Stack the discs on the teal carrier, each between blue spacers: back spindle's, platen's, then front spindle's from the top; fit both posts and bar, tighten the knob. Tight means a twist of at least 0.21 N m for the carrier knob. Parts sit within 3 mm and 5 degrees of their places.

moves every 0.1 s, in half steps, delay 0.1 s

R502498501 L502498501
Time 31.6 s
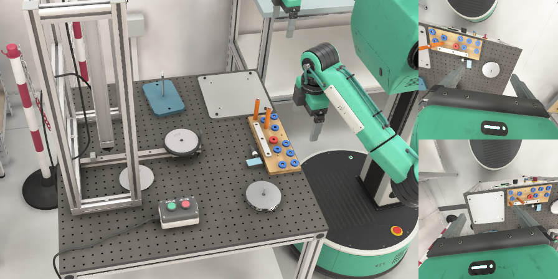C545 R568737611500600500526500403110e546722691 L574747508499600500526500404110e632731447

B502503495
B506512481
B512522463
R500500496 B517530449
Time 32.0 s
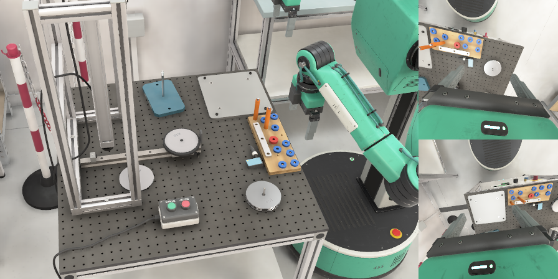C545 R567737612500600500520500402110e551722693 L568746509499600500520500402110e621732444

B520535442
B521535441
B519532446
B515525457
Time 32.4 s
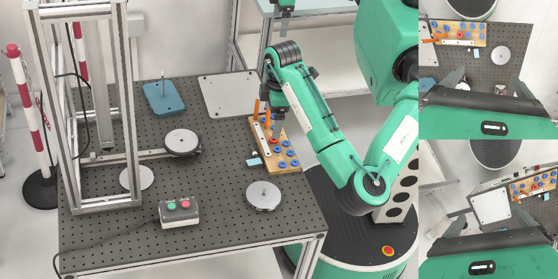C545 R565737613500600500503500400110e563722697 L547747511500600500503500400110e590732439

B509515474
hold
hold
hold
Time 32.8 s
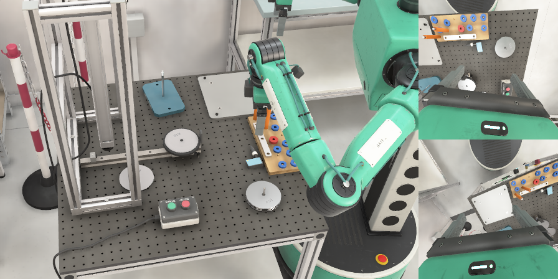C545 R565737614500600500498500400110e567722698 L543747514500600500499500400110e581731439

hold
hold
R500496500 L500496500
R504484501e500486500 L504482501e498486502
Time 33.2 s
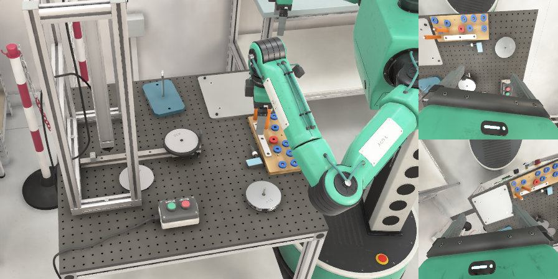C545 R565737614500600500498500400110e567722697 L543746513500600500499500400110e581731439

R504466501e500472500 L504466501e498472502
R504456501e498464498 L504456501e497462504
R504456501e500462500 L502456500e497460504
R502464500e502464502 L502464500e500462502
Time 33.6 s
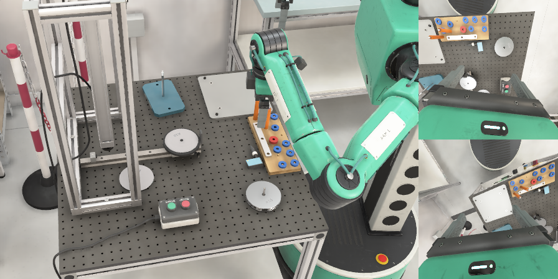C545 R565728614500600500498500400110e566713697 L543738513499600500499500400110e581724439

R502478500e502478502 L502478502e500476500
hold
R502500502
L502498500
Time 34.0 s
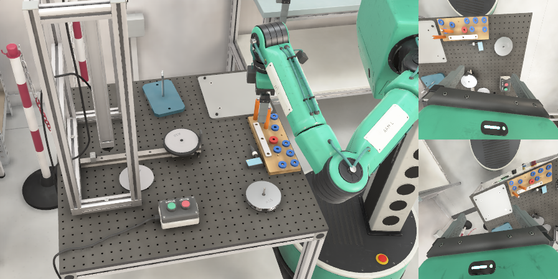C545 R565726614500600500498500400110e567711698 L543736514500600500499500400110e581720438

hold
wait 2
L502500502500504502500
R502498500 L499502504498512502500
L497504504497518504500e498492502
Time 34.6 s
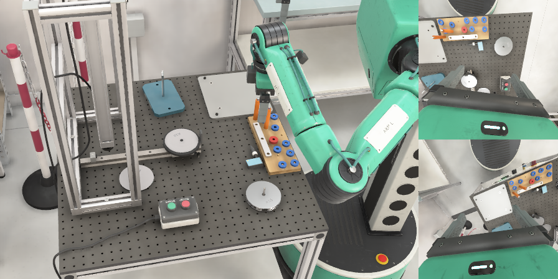C545 R565726614500600500498500400110e567711698 L543736514499600500496500400110e581721439

L493504505497524504500
L493506505495532505500e496486501
L491512506492540507500e496484501
L488512508492546507500e496484501
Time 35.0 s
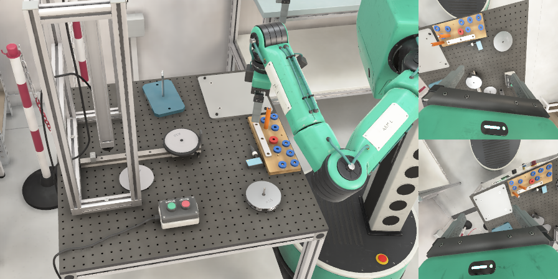C545 R565726614500600500498500400110e567710698 L541738515495600497475496403110e581717439

L486514507491550506500e493482505
L484514507489554506500e493480503
L485516505487560505500e496480501
L483516505484564507500e496478501
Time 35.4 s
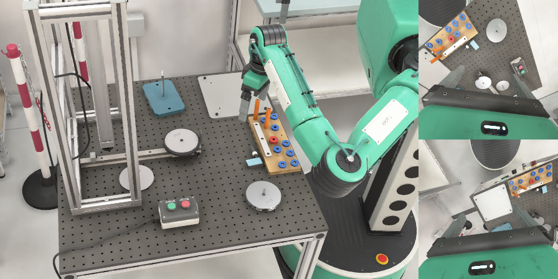C545 R565726614500600500498500400110e567710698 L537741516489599492440487421110e580713439

L483518503482566507500e495476503
L484518501481568504500e495476505
L482516498477570501500e496476501
L482516496475570501500e493478503
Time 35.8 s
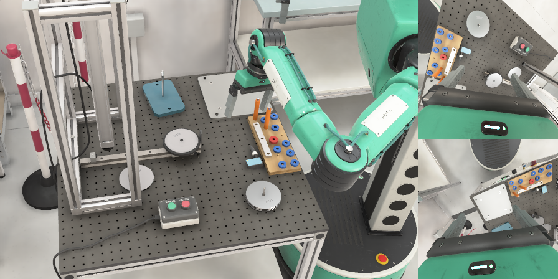C545 R565726614500600500498500400110e567710698 L533746516480597485410476464110e579707439

L482516496475570501500e497478504
L485516495476568499500e500478500
L485514493474566499500e500474502
L485512493474562499500e500472502
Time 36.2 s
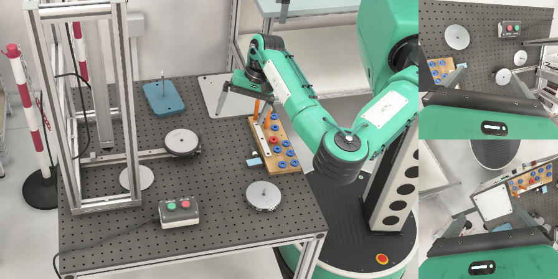C545 R565726614500600500498500400110e567710698 L528750515471593480405475520110e579702440

L488512491474558497500e500480502
L489510492474554497500e500486500
L491510492476548497500e500484502
L491508492478542496500e500482502
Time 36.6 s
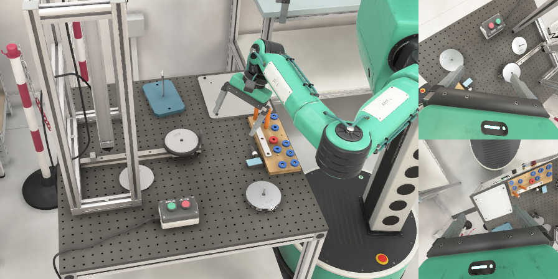C545 R565726614500600500498500400110e567711698 L525753513462589475426487566110e579698440

L493506492482536496500e499488504
L495504493484530497500e500492502
L497504495488522498500
L498502498492514498500
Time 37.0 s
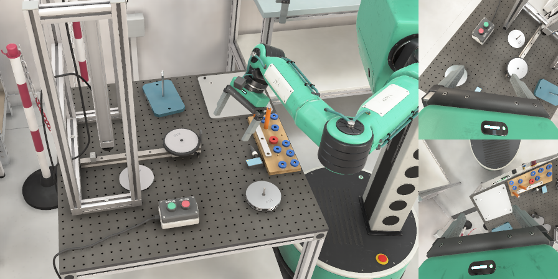C545 R565726614500600500498500400110e567710698 L523754511459587473441498581110e579696440

L500498498496508499500
hold
hold
hold
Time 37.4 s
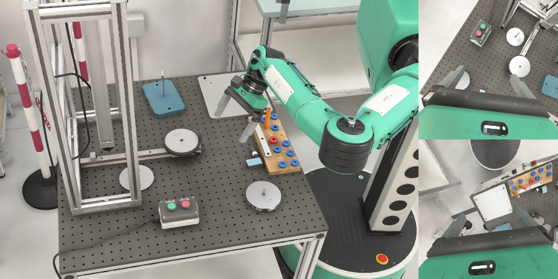C545 R565726614500600500498500400110e567710698 L523755511458587473446500584110e580695439

hold
hold
L504498503
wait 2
R502498500500508500493e503496507 L500498500
R502498498500546500500e518444522 L492504500e496500501
